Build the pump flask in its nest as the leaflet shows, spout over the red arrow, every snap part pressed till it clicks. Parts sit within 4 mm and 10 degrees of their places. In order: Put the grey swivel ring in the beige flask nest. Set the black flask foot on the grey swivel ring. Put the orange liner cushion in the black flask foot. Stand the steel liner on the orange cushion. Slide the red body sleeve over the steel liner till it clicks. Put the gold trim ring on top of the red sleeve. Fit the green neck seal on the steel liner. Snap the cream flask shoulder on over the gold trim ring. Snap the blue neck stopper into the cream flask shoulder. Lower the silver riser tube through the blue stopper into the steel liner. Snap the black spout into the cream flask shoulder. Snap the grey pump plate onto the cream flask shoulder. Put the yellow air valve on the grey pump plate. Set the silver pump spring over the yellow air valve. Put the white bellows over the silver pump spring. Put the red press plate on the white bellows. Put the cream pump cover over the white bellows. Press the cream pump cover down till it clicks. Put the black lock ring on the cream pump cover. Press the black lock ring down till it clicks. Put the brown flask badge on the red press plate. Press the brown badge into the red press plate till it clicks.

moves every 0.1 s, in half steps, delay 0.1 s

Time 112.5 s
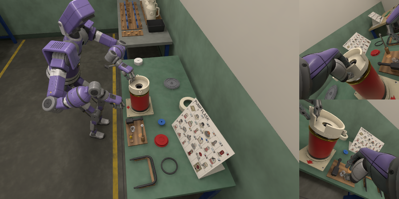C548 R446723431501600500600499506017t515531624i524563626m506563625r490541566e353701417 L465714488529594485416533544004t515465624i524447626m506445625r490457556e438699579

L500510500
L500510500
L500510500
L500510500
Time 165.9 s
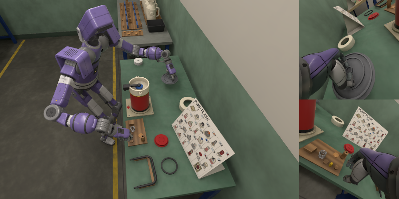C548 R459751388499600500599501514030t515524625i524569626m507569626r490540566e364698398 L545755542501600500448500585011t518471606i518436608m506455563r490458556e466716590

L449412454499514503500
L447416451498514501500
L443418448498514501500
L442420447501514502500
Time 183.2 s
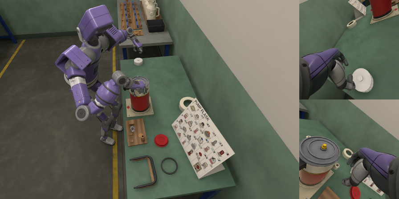C548 R482708445505600503592494538048t515516625i524578625m506579625r490540566e405702401 L470749634501600500420500560020t516477606i517429608m506456574r490460566e394714610

R480580439498524501500
R477584446498524501500
R472590452498526501500
R469594458499526503500
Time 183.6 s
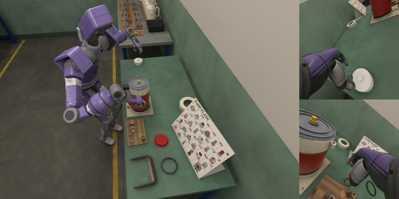C548 R478725431505600502598495520048t515516625i524578625m506579625r490540566e387705400 L470749634501600500420500560020t516477606i517429608m506456574r490460566e394714610

R468596464499526503500
R469594470499526506500
R470594479499526506500
R471592488499524506500
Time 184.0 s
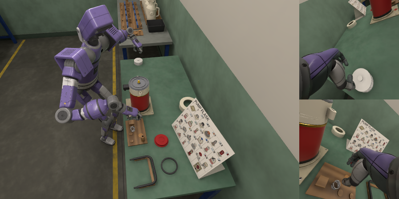C548 R471746422503600500600497501048t515516625i524578625m506579625r490540566e374708402 L470749634501600500420500560020t516477606i517429608m506456574r490460566e394714610

R480574494499516503500
R492552498501508502500
R497530499
R500510500498502501500
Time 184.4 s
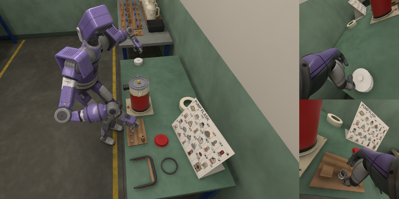C548 R467762420500600501599500488048t515516625i524578625m506579625r490540566e369713407 L470749634500600500420500560020t516477606i517429608m506456574r490460566e394714610

hold
hold
hold
R504512500
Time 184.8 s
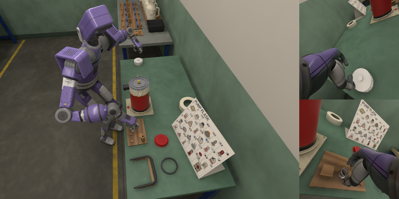C548 R467764420500600500599500487048t515516625i524578625m506579625r490540566e369714408 L470749634500600500420500560020t516477606i517429608m506456574r490460566e394714610

R509526499502498499500
R507534500
R503532501
R500520500
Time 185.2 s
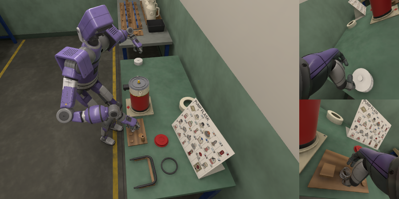C548 R468769420500600501599500488048t515516625i524578625m506579625r490540566e370716410 L470749634500600500420500560020t516477606i517429608m506456574r490460566e394714611

hold
hold
Rt500504500i500497500m500497500
Rt500506500i500495500m500495500
Rt500506500i500495500
